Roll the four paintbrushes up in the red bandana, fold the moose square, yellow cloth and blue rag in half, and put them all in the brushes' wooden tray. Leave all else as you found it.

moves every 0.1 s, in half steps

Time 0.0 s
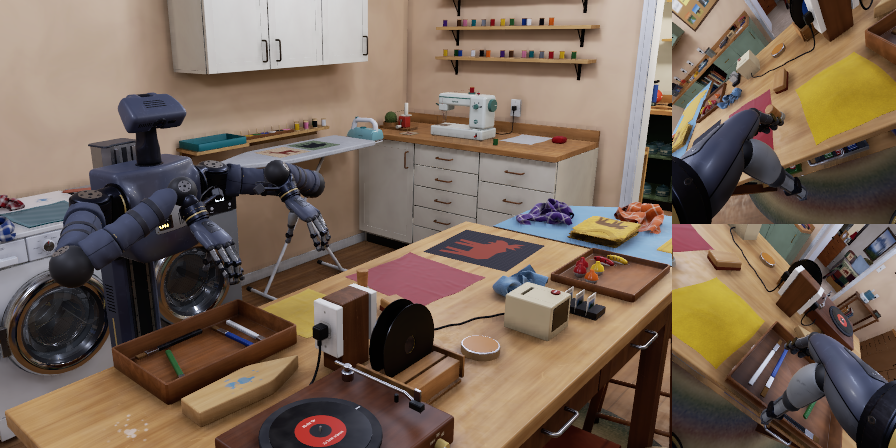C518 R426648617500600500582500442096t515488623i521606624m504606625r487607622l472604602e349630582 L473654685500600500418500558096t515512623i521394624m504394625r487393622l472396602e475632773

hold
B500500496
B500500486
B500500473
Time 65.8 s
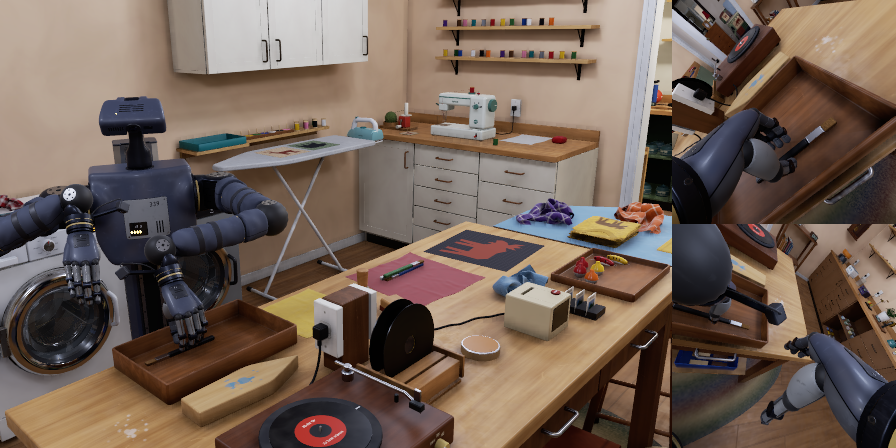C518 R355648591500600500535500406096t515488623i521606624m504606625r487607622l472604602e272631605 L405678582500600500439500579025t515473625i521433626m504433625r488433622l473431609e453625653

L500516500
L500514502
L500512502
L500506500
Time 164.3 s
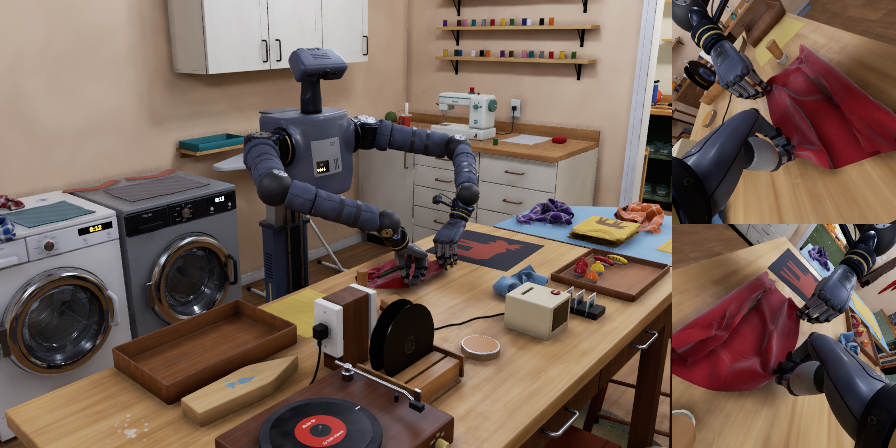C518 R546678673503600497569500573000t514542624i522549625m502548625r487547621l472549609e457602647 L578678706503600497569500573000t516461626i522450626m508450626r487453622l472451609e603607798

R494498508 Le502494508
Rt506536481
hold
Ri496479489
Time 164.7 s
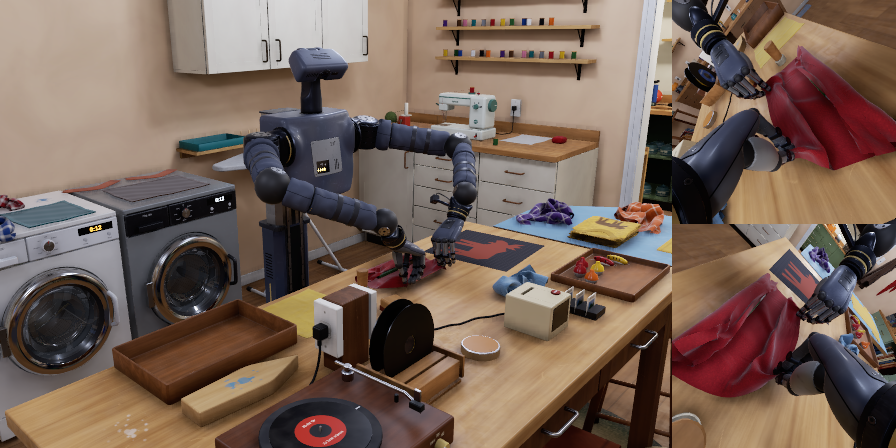C518 R546678673504600497569500573000t514542624i522550625m502548625r487547621l472549609e456601647 L577678707504600497569500573000t516461626i522450626m508450626r487453622l472451609e603606799

hold
R498496500 L498496500
R500484500i496478489e500482500 L500482500e500482500
R500466500e500464500 L500464500e500464500
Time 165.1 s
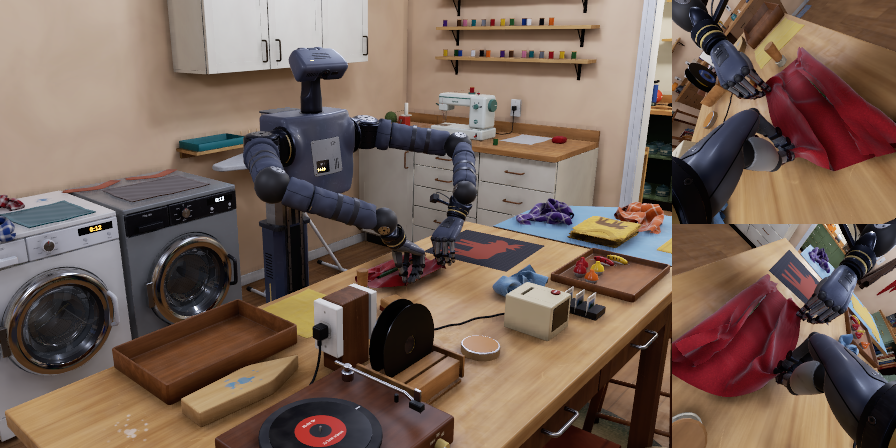C518 R546676673504600497569500573000t514543624i522550626m502548626r487547621l472549609e456600647 L577676706504600497569500573000t516461626i522450626m508450626r487453622l472451609e603605799

R500452500e500456500 L500454500e500456500
R498450500e498454500 L498452502e500456502
R500454500e500456500 L500454502e500456502
R500466500e502462500 L500466500e500460498
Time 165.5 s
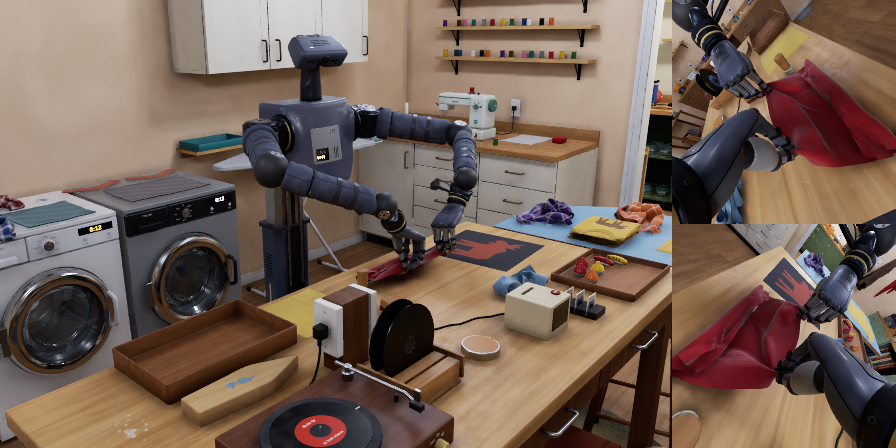C518 R546665673504600497569500573000t514543624i522550626m502548626r487547621l472549609e456590647 L577665707504600496569500573000t516461626i522450626m508450626r487453622l472451609e603595799

R500484500e502478500 L500484500e500478498
hold
hold
hold
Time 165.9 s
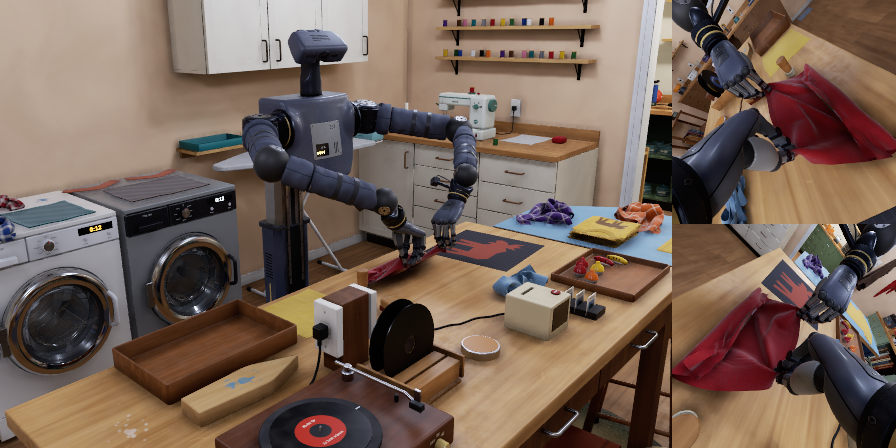C518 R546664673504600497569500573000t514543624i522550626m502548626r487547621l472549609e456587647 L577664707504600497569500573000t516461626i522450626m508450626r487453622l472451609e603592799

hold
R492494508496500496500 L494494508496500496500
R481488515492500494500 L485488517492500492500
R471482524489500489500 L474482529489500489500
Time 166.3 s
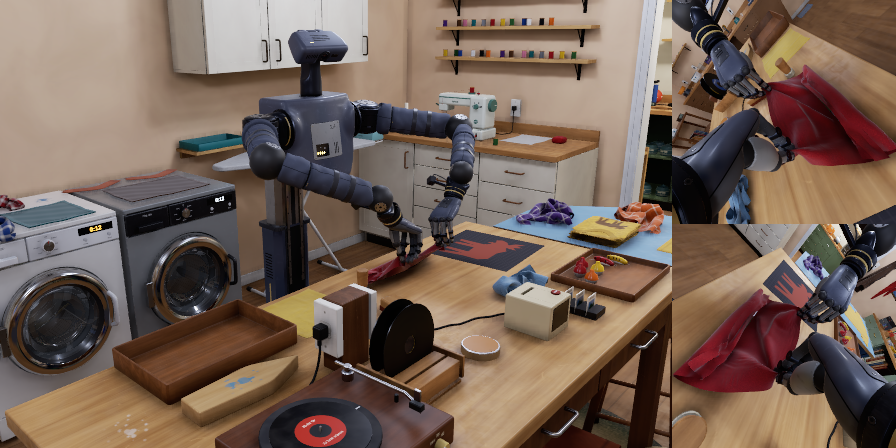C518 R543662675508599493569500573000t514543624i522551626m502548626r487547621l472549609e454585646 L575662709508599493569500573000t516461626i522450626m508450626r487453622l472451609e603591801

R464480530487500487500 L466480536487500487500
R460484536487500485500 L460484540487500485500
R458488540487500485500m503489494 L458488540487500485500
R456492542487500485500 L458492540487500485500
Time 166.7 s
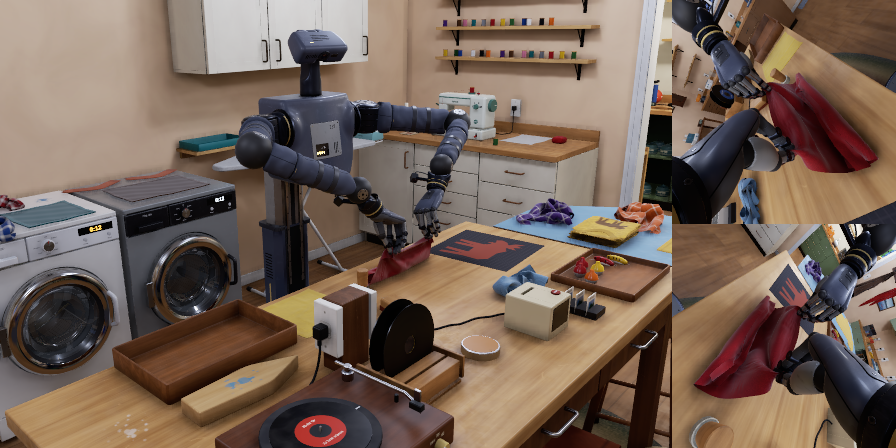C518 R535658683519597482569500573000t515543624i523551626m505550626r487547621l472549609e446578645 L566658717519597482569500573000t516461626i522450626m508450626r487453622l472451609e604588811

R456496542487500487500 L458496542487500487500
R458502542489500487500 L458502542489500487500
R460510540489500487500 L460508540489500487500
R460516538489500489500 L460516538489500489500
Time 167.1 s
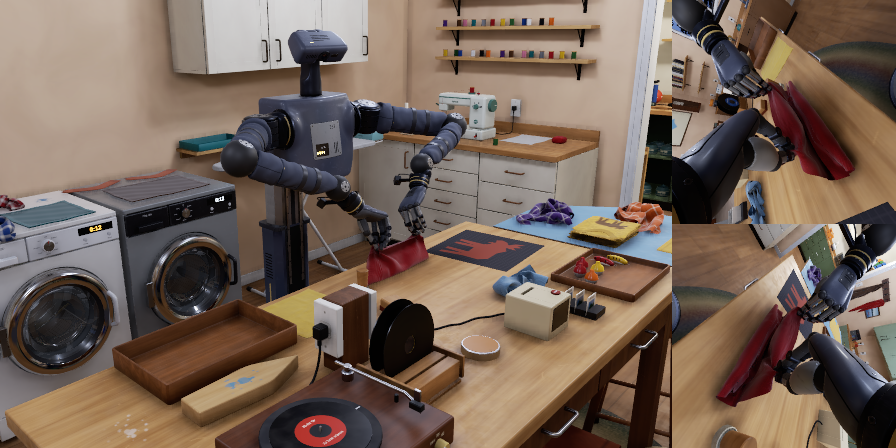C518 R525660692528592474569500573000t516543624i523551626m507551627r487547621l472549609e436583645 L557659726528592474569500573000t516461626i522450626m508450626r487453622l472451609e602592819

R460520536489500489500 L460520536491500489500
R464524534489500489500 L464526534491500489500
R468528530491500489500 L468530532491500489500
R475530525492500492500 L475530525492500492500
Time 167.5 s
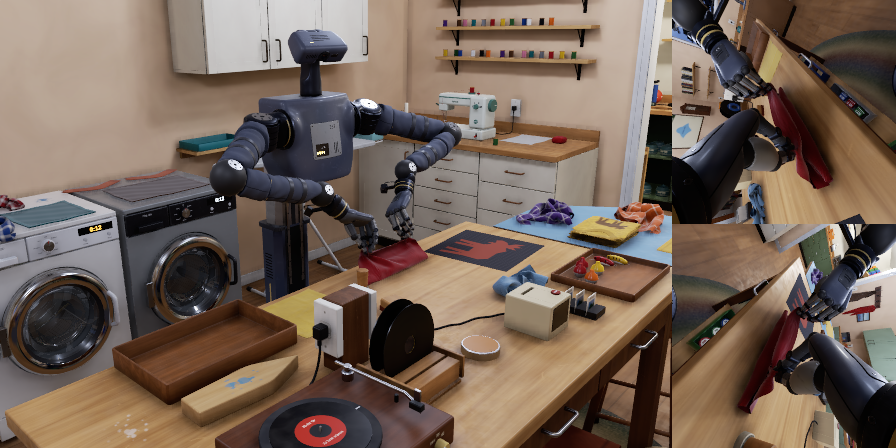C518 R518665699535588467569500573000t516543624i523551626m507551627r487547621l472549609e428596647 L550665733535588468568500573000t516461626i522450626m508450626r487453622l472451609e599601825

R481530519494500494500 L481528517494500494500
R487526511496500496500 L485524511496500496500e492518506
R491518510496500498500 L491518510496500496500e494510504
R496510506 L496510506m497512494e498506504
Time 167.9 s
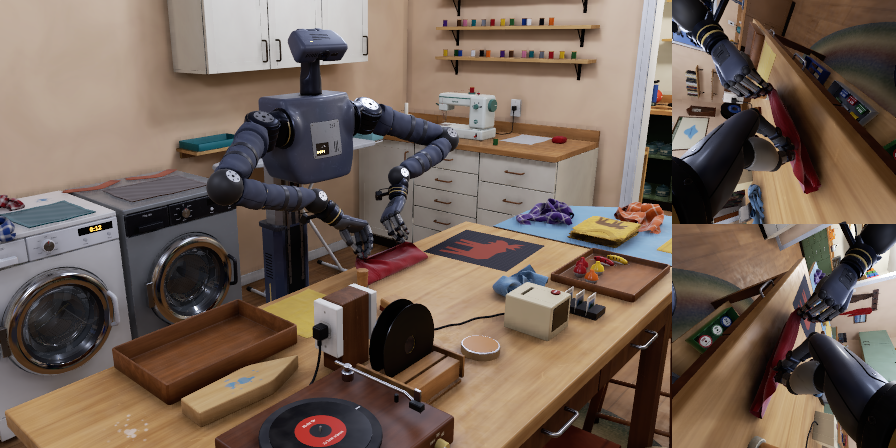C518 R515670702537586464569500572000t516543624i523552626m507551627r487547621l472549609e425602650 L547670735538586465568500573000t516461626i522450626m508450626r487453622l472451609e597606827

R498504502
L500500500
Lt505462480
R498500500 L500502500
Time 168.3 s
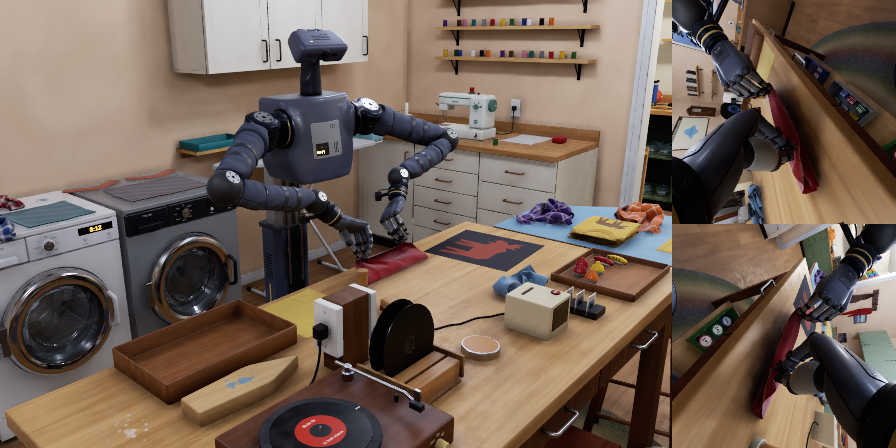C518 R515670702537586464569500573000t516543624i523552626m507551627r487547621l472549609e425603650 L547670735538586465568500573000t515461625i522450626m503452626r487453622l472451609e597606827

R494506506500500498500 L496508506
R487514511498500498500 L489514513498500498500
R481522515496500496500 L483520519496500496500
R479526519496500496500 L481526519496500496500
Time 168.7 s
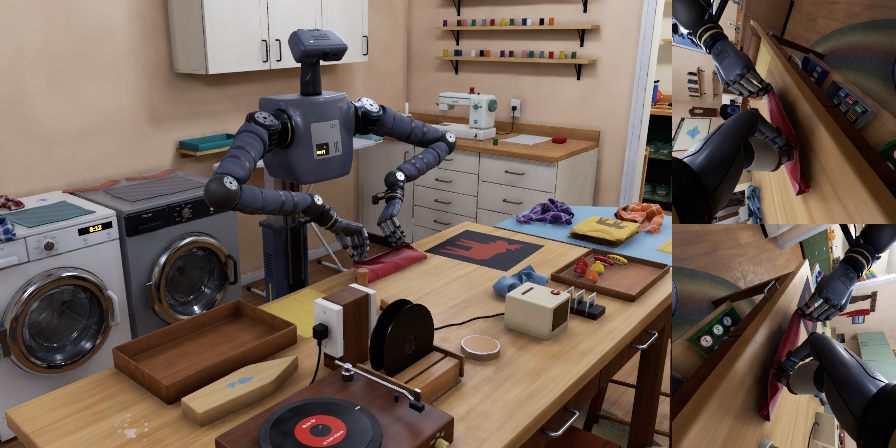C518 R512674704539584463569500572000t516543624i523552626m507551627r487547621l472549609e422606652 L544674738539584463568500573000t515461625i522450626m503452626r487453622l472451609e595609829

R481528517496500496500 L481530517496500496500
R487528513496500496500 L485530515496500496500
R489526509496500496500 L489524511
R492520508e498512506 L492518506498500498500
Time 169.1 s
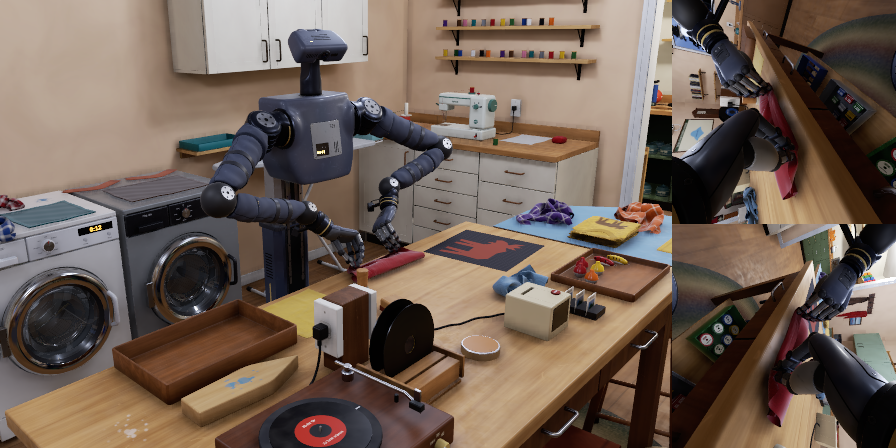C518 R509679707542582461569500572000t516543624i523552626m507551627r487547621l472549609e419612655 L541679741542582461568500573000t515461625i522450626m503452626r487453622l472451609e592614831

R496510506 L496510504
R500502502
L500500500
hold
Rt504533482i495477489
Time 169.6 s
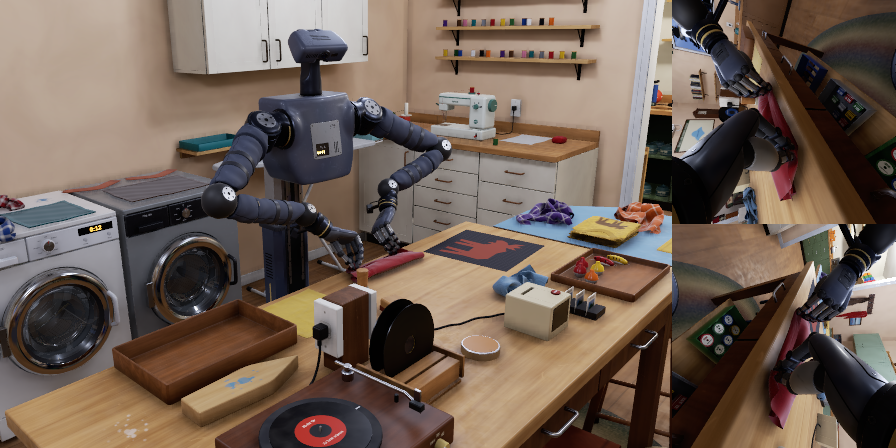C518 R509680707542582461569500572000t516543624i523552626m507551627r487547621l472549609e420613655 L541680741542582461568500573000t515461625i522450626m503452626r487453622l472451609e592615831

R500502498t502523489i496486494m498493495r500505501l499504500 L500502500t503473487i497513494m501504496r500496500l499495501
R500504498t500501497i498501498m498505498r499514502l499512501 Lt501495496i499497499m501491499r500487501l499490501
R500504500t500486500i499512500m498512500r499517500l499520501 L500502500t501511499i500487500m500484500r500484500l500484500
Rt500482501i500510499m499512500r501511499l501514500 L500502500t501514500i502485499m501488499r501489500l500488500
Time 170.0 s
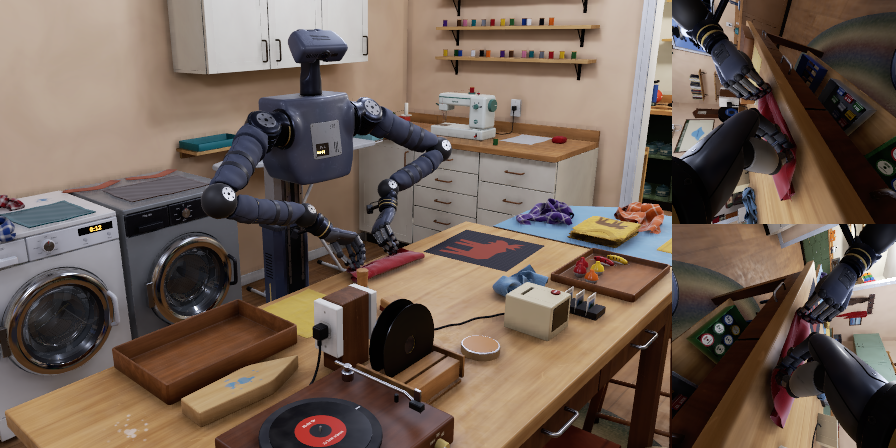C518 R509681707542582461569500572000t515541623i521556626m505556625r487559623l471561610e420613655 L541681741542582461568500573001t515460623i521445625m504443625r487441622l472441610e591615831

Rt500483501i500513499m499512499r501508499l501507499 L500502500t501515501i501486499m501489500r500492499l501494499
Rt500493500i500506499m500506499l501502499 Lt500506501i500494500m501495501l501495500
Rt500499500i500502500m500502500 L500498500i500499501m500498501r500497500
R500496500 L500494500t500499500l500497500
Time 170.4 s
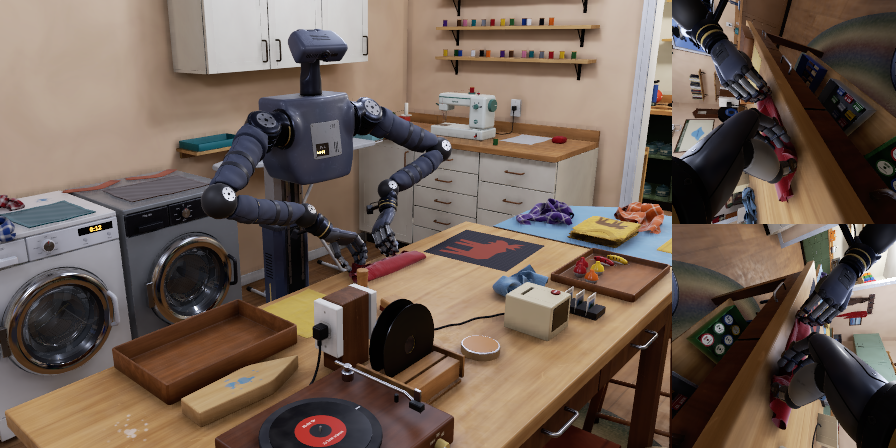C518 R509681707542582461569500572026t515526624i521567625m504567625r488567622l472569609e420613655 L541681741542582461568500573026t515474625i521432625m504433626r487434621l473432610e591615831

R498488502 L500488502i500502500
R496480502502500502500 L498480504502500504500
R498470500506500506500 L500472502508500508500
R500464496509500511500 L504464500511500511500
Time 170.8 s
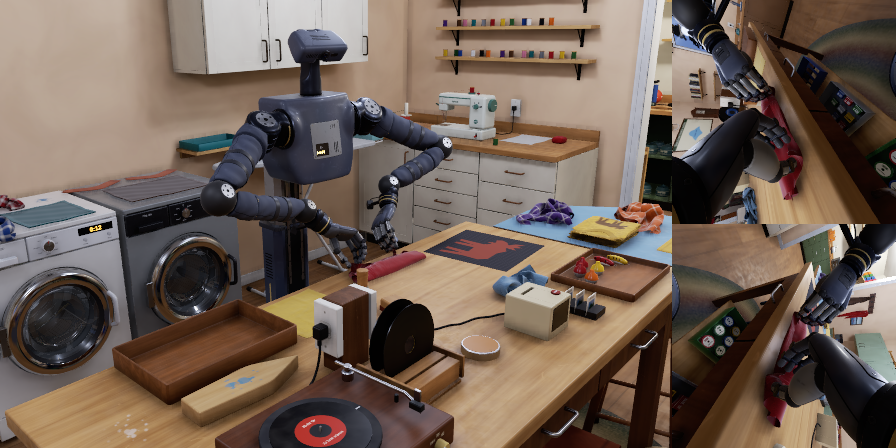C518 R508677707540584462569500572025t515527624i521566625m504566625r488567622l472569609e420610654 L541677742539584463568500573024t515473624i521434625m504434625r488433622l472431609e593613831

R504464492513500515500 L510464499513500513500
R507468490515500517500 L512468497513500515500
R508472492513498515500 L512474497513500515500
R506478494511500513500 L510480497511500513500
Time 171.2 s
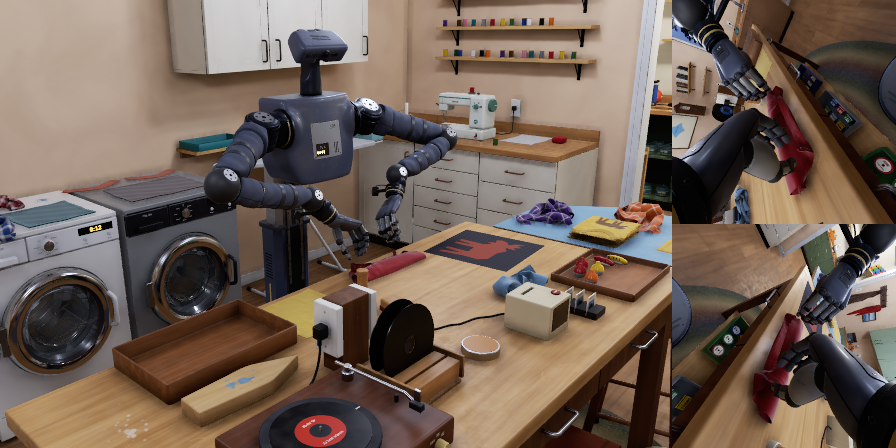C518 R509670706530591471568500573025t515527624i521566625m504566625r488567622l472569609e424600649 L543670742530591472568500573024t515473624i521434625m504434625r488433622l472431609e597604830

R502488496 L506488496
L502496498502500502500
R500500500
hold
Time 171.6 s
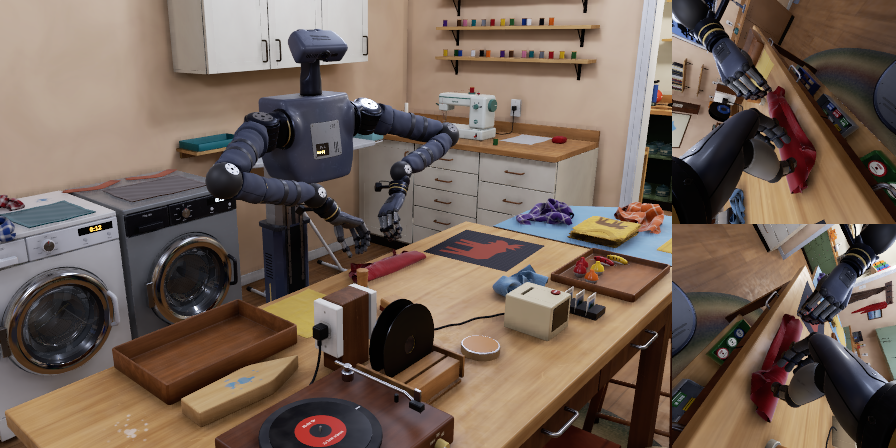C518 R510668705527593474569500572025t515527624i521566625m504566625r488567622l472569609e425598649 L544668741527593474568500573024t515473624i521434625m504434625r488433622l472431609e597602829

R502500500502500500500t500496500i500504500m500505500r500505500l500505500 Lt500504500i500496500m500496500r500496500l500496500
R504498500504502500500t500488500i500513500m500513500r500511500l500512500 L504498500500498502500t500510500i500490500m500490500r500490500l500490500
R504498500504508500500t500483500i500517500m500515500r500512500l500517500 L510496501500496504500
R508496500506512500500m500512500r500513500 L514492501502494506500
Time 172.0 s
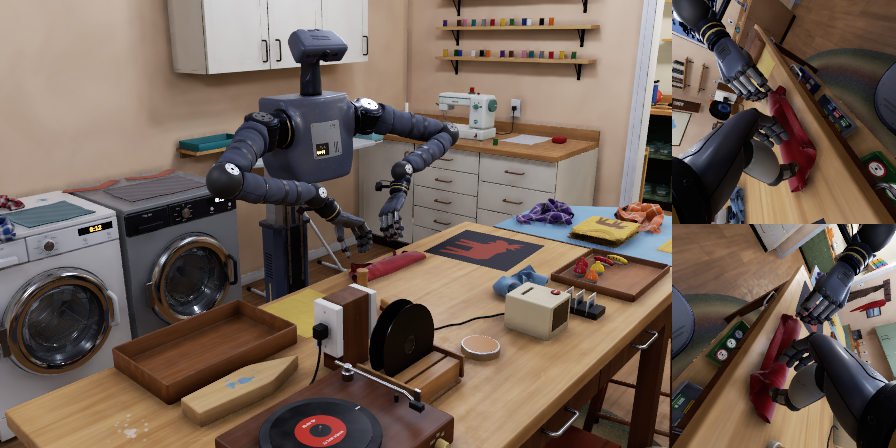C518 R510668705526593475571499571047t515516624i521578625m504578625r488577622l472581610e425598649 L545668741526593475567501574040t515481624i521426625m504426626r488425622l472423609e597601830

R510494503510516503500r500508500 L520490501502492508500
R514494501512520503500m500503500 L526488499499488510500
R516494501514524501500 L532488500499486512500
R518494503514526501500 L536486498499484514500
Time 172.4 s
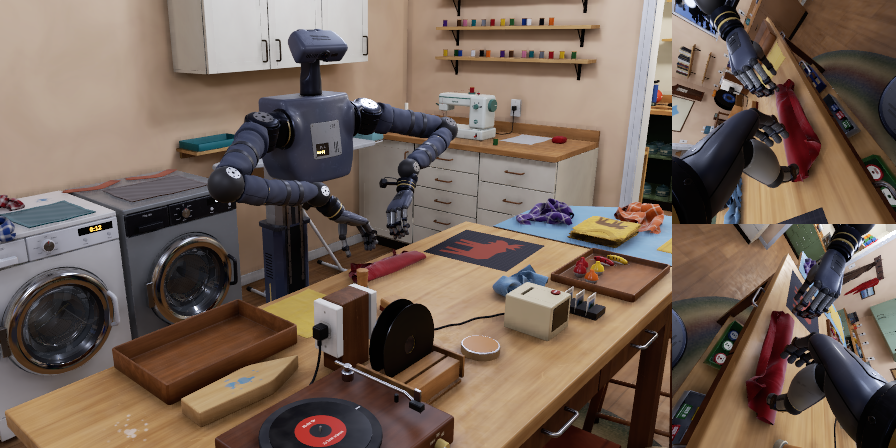C518 R513667706522596480581494559060t515509624i521584625m504584625r488585622l472587609e426601649 L550666741521595477561506579044t515482624i521424625m504424626r488423622l472421609e597597835

R518494503514526501500 L538486496499484512500
R518494503514526499500 L540488496501484512500
R518496503512528499500e510520505 L542488496501482510500
R518496503510528499500 L544488496499480510500
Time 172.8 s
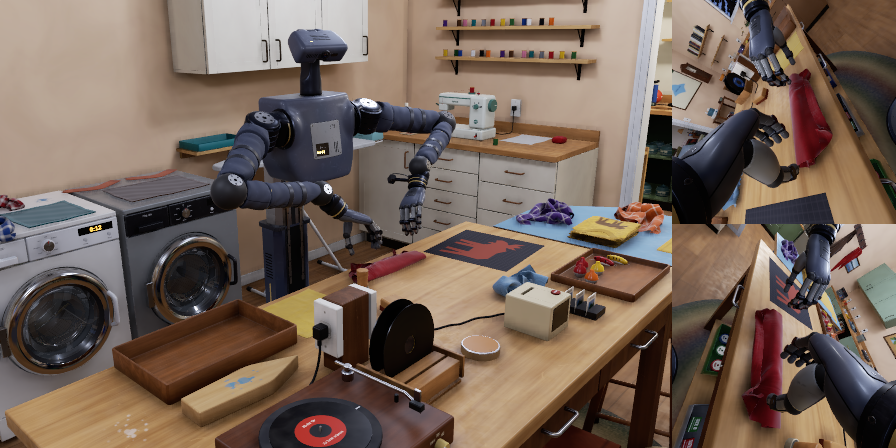C518 R517666707518597486591489540060t515509624i521584625m504584625r488585622l472587609e428606650 L559663741515597479549511587044t515482624i521424625m504424626r488423622l472421609e596592839

R518496503510528499500 L546490495499480510500
R518498503510528501500 L548492495502480508500
R520500503508528500500 L548492493502480508500
R520500505508528498500 L550494493502478508500
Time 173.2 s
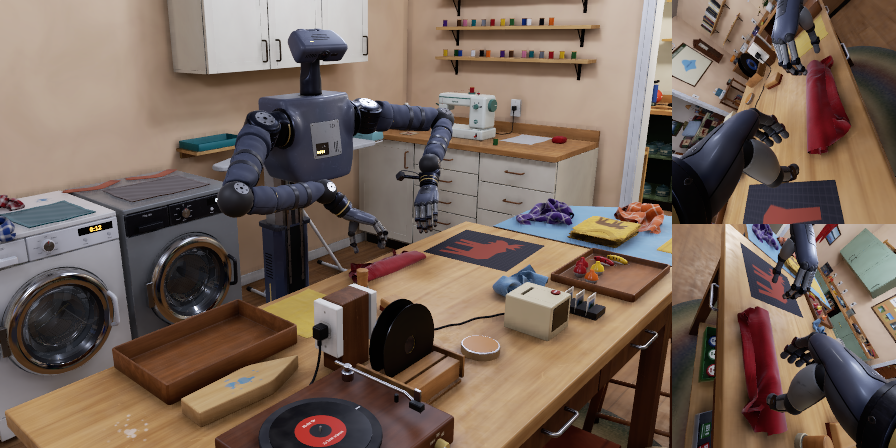C518 R521665708515598490597487518060t515509624i521584625m504584625r488585622l472587609e431612652 L569661740511598482534514593044t515482624i521424625m504424626r488423622l472421609e595590842

R520500505506530498500 L552496493502478506500
R520500505504530500500 L552496493502476506500
R520502505504528502500 L555496491502476506500
R520504505506530502500 L559498489502476504500e504492492
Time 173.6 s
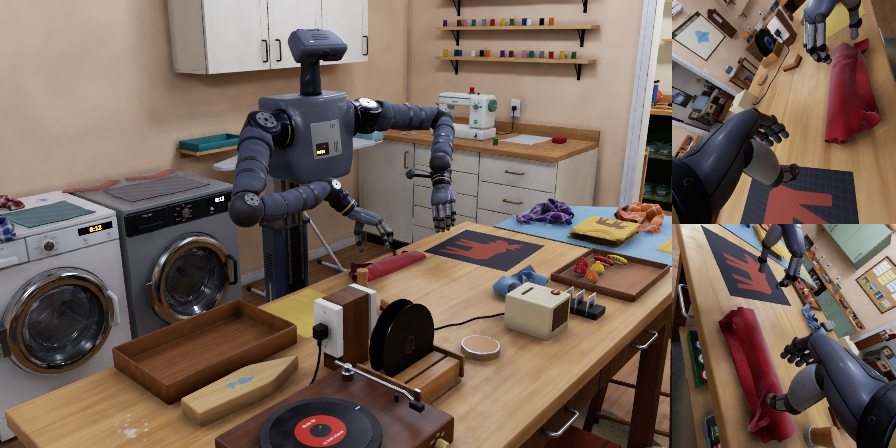C518 R525666709513599491599487495060t515509624i521584625m504584625r488585622l472587609e438620656 L581660738509598485516514598044t515482624i521424625m504424626r488423622l472421609e595589843

R520504503506530500500 L559498487504474504500
R520506503504530500500e539528518 L561498485504472506500
R520506505504530502500 L563498485504472506500
R520508505506530504500 L565496486504472504500
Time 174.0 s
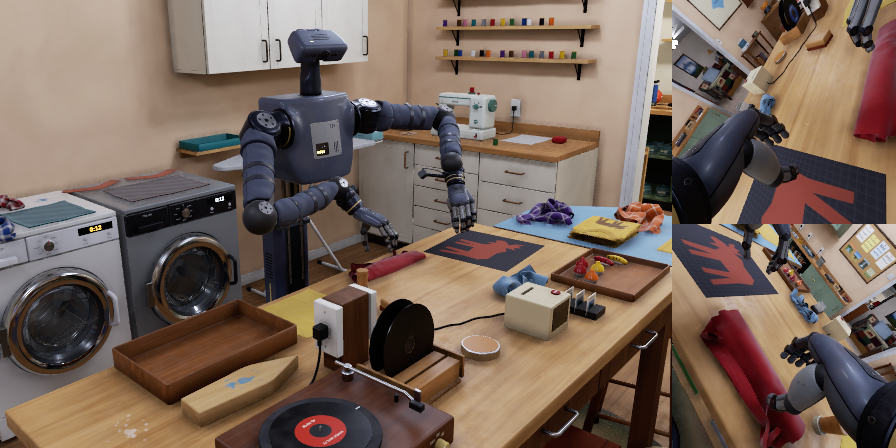C518 R530667710510599493595488471060t515509624i521584625m504584625r488585622l472587609e446627660 L595660735507599489494511599044t515482624i521424625m504424626r488423622l472421609e596588840

R522508505506528504500 L567498486504472504500
R520510505504528502500 L567498484504470504500
R520510505504530502500 L567498482504470504500
R520510505506528504500 L565498484506472504500
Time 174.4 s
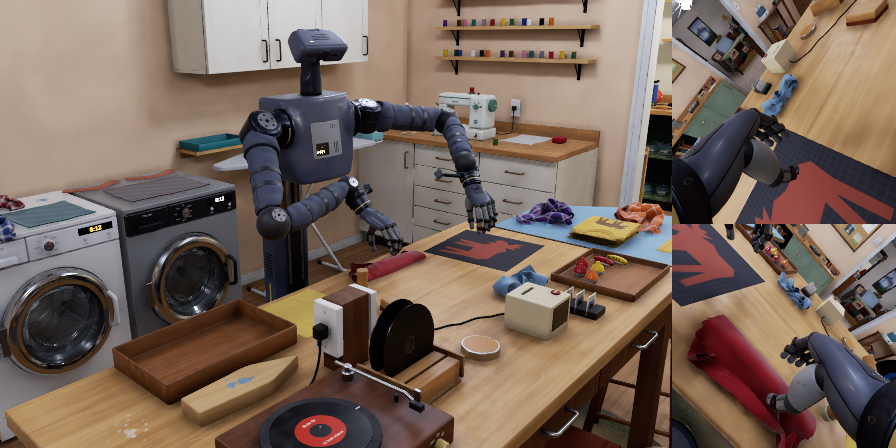C518 R534669711506600495586492450060t515509624i521584625m504584625r488585622l472587609e454634667 L610659732505600494472507596044t515482624i521424625m504424626r488423622l472421609e598590835

R518510503506526504500 L563498483506474504500
R516510503504522504500 L557498485504476504500
R514508503504520504500e529510520 L549498487504478504500
R512506503504516504500 L541500488504482502500e507498476
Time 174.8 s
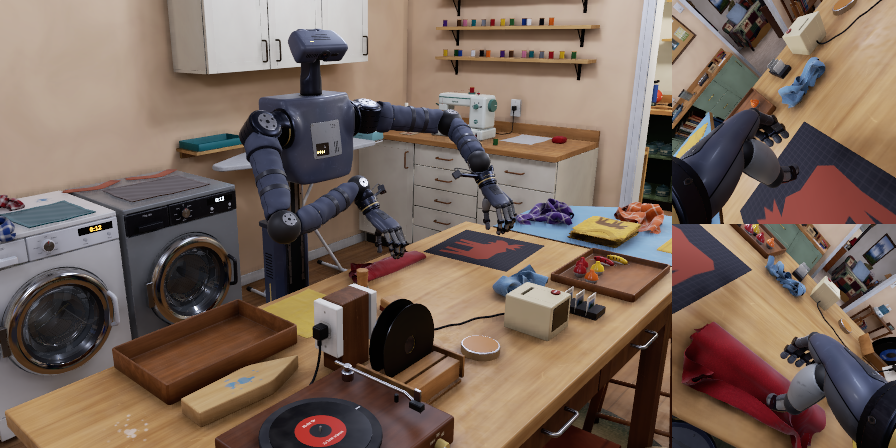C518 R538671712502600498576497435060t515509624i521584625m504584625r488585622l472587609e461637672 L622659729501600498454502589044t515482624i521424625m504424626r488423622l472421609e600590829

R510506503502512502500 L532500492504486502500e507494476
R506506502502510502500 L524498493502488500500
R504502500502508502500 L518500495502492500500
R502500500 L508500496500496500500
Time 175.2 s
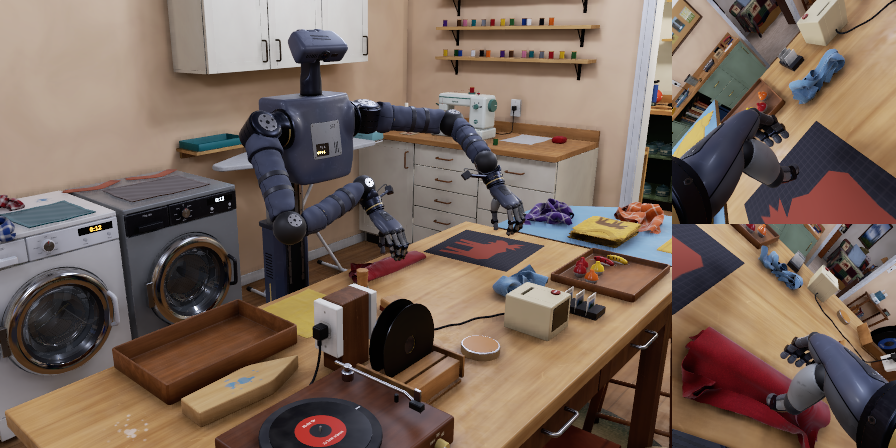C518 R539672712500600500571500429060t515509624i521584625m504584625r488585622l472587609e464639675 L628659727500600500446500584044t515482624i521424625m504424626r488423622l472421609e601590825

hold
hold
hold
R502512498
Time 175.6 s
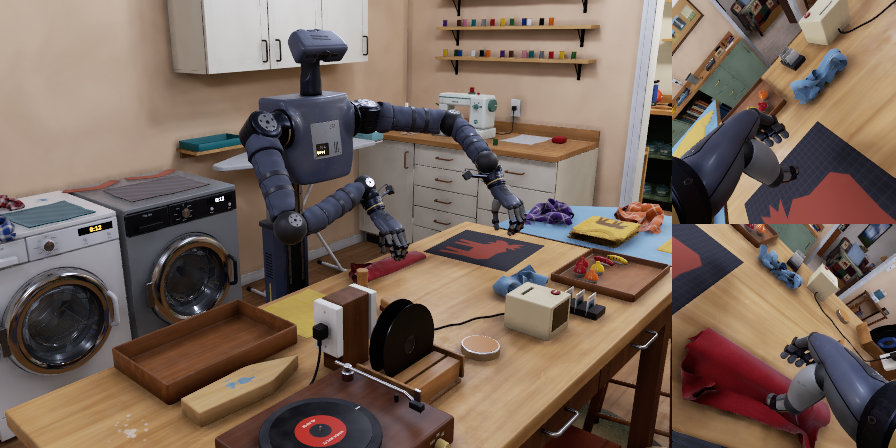C518 R539672713500600500570500429060t515509624i521584625m504584625r488585622l472587609e464639675 L628659727500600500446500584044t515482624i521424625m504424626r488423622l472421609e601590824

R504524496
R502532496
R502534496
R500530498
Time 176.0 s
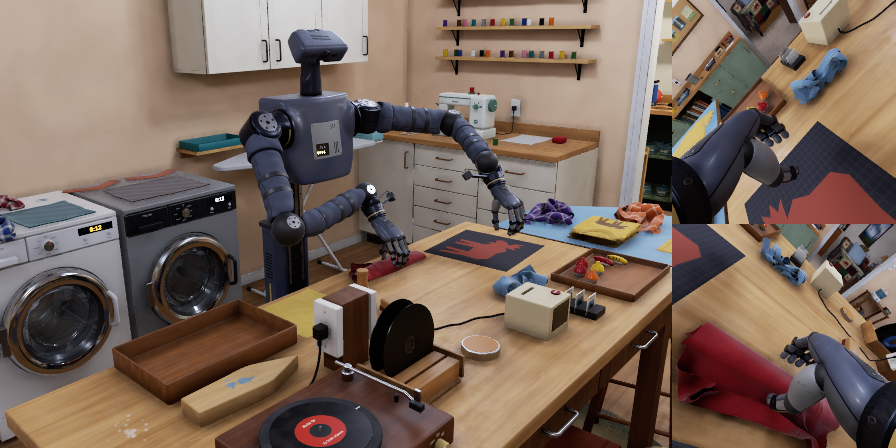C518 R540679712500600500570500429060t515509624i521584625m504584625r488585622l472587609e462640676 L628659727500600500446500584044t515482624i521424625m504424626r488423622l472421609e601590824

R500524498
R500514500
hold
hold
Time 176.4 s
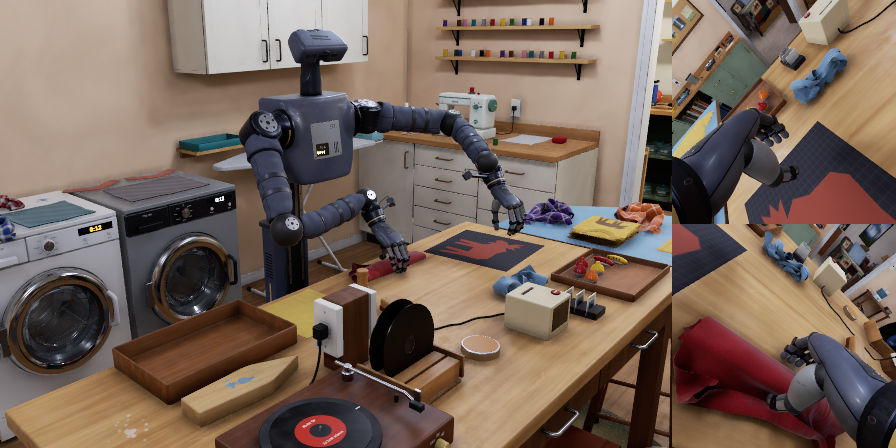C518 R540682712500600500570500429060t515509624i521584625m504584625r488585622l472587609e461641677 L628659727500600500446500584044t515482624i521424625m504424626r488423622l472421609e601590824

hold
Rt500506500i500495500m500495500r500495500l500496500
hold
R498498502t500506500i500495500m500495500r500495500l500496500
Rt500504500i500495500m500495500r500495500l500496500
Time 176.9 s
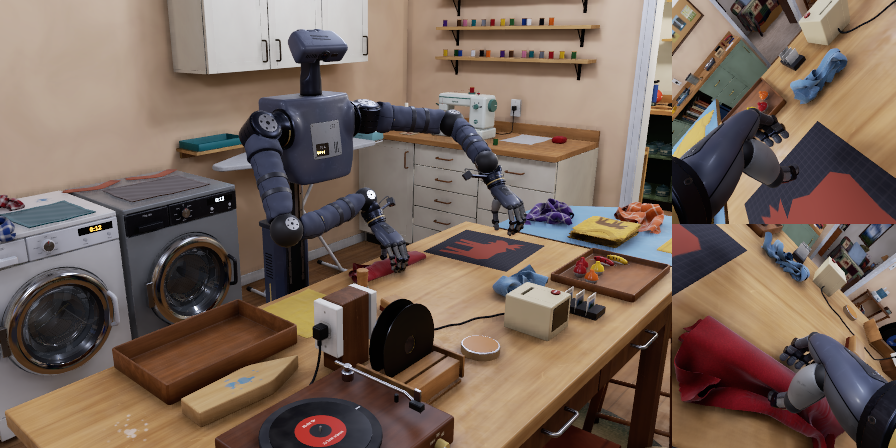C518 R540682712500600500570500429050t515514624i521579625m504579625r488580622l472583609e461641677 L628659727500600500446500584044t515482624i521424625m504424626r488423622l472421609e601590824

R500500500t500504500i500495500m500495500r500495500l500496500
Rt500504500i500495500m500495500r500495500l500496500
Rt500504500i500495500m500495500r500495500l500496500
Rt500504500i500495500m500495500r500495500l500496500
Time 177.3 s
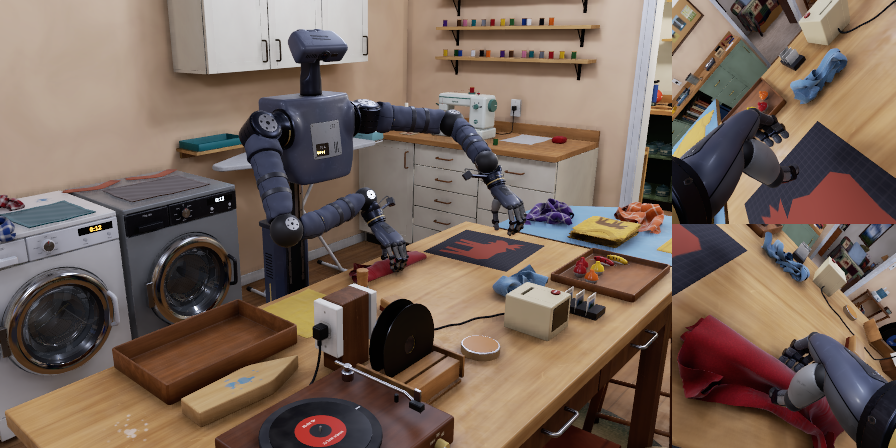C518 R540682712500600500570500429041t515518624i521574625m504574625r488574622l472578609e461641677 L628659727500600500446500584044t515482624i521424625m504424626r488423622l472421609e601590824

Rt500504500i500495500m500495500r500495500l500496500
Rt500504500i500495500m500495500r500495500l500496500
Rt500504500i500495500m500495500r500495500l500496500
Rt500505500i500494500m500494500r500495500l500495500
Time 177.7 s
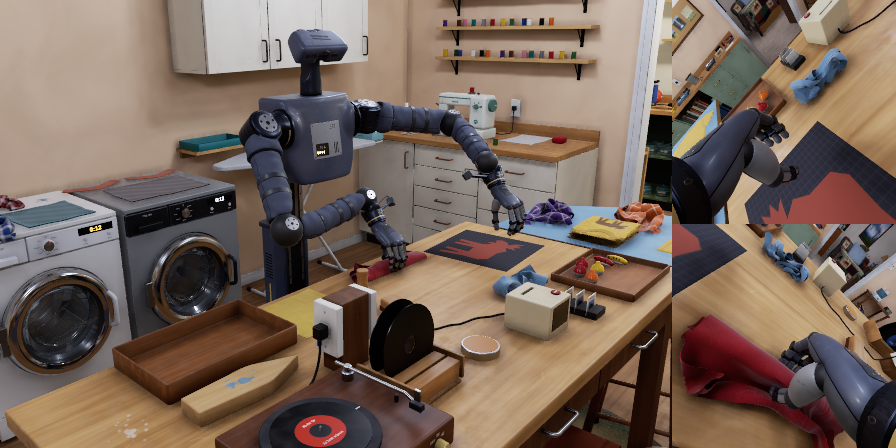C518 R540682712500600500570500429034t515520625i521568626m504568626r488567622l472572609e461641677 L628659727500600500446500584044t515482624i521424625m504424626r488423622l472421609e601590824

Rt500501500i500494500m500494500r500494500l500495500
Ri500493499m500493499r500494500l500495500
Ri500492499m500493499r500493499l500494500
Ri500492499m500493499r500493499l501494500
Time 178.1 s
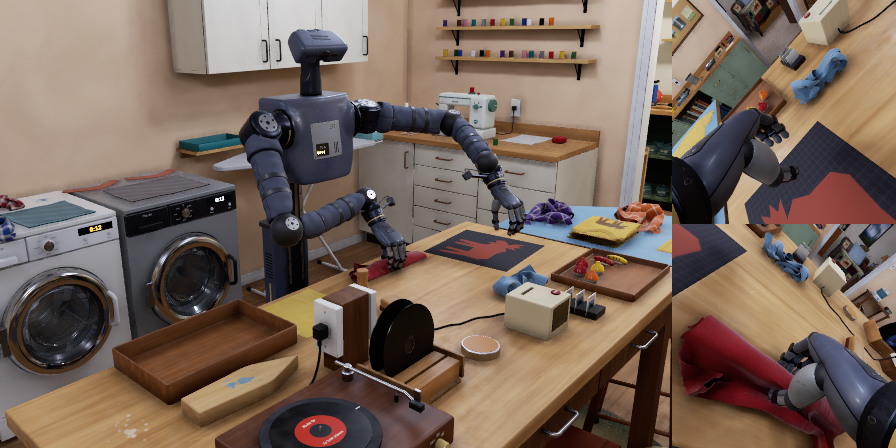C518 R540682712500600500570500429033t515515625i521564626m504563626r487562622l472566610e461641677 L628659727500600500446500584044t515482624i521424625m504424626r488423622l472421609e601590824

Rm500493499r500493499l501494500
Rm500493499r500494499l500494500
Rt500507499i499498499m500493499r500493499l500494500
Rt500509499i499496499m500497499l500495500
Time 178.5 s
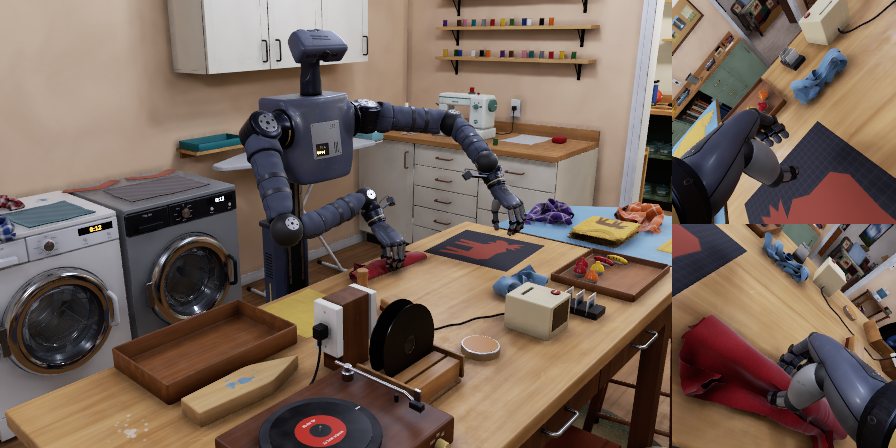C518 R540682712500600500570500429033t515512625i521561626m504559627r487557622l472558610e461641677 L628659727500600500446500584044t515482624i521424625m504424626r488423622l472421609e601590824

Rt500516498i499493498m500496498
Rt500523497i500490497m501495497
Rt501527495i500488496m501494496r501495498
Rm501493497
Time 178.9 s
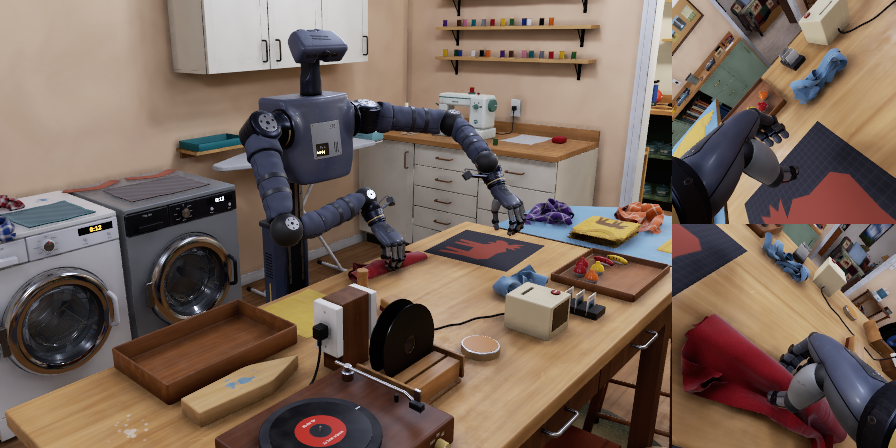C518 R540682712500600500570500429032t516513625i521561626m504559626r487556623l472555610e461641677 L628659727500600500446500584044t515482624i521424625m504424626r488423622l472421609e601590824

Rm500493497l500499500
R498502500
R498502502i499487496
R498502502t500526495
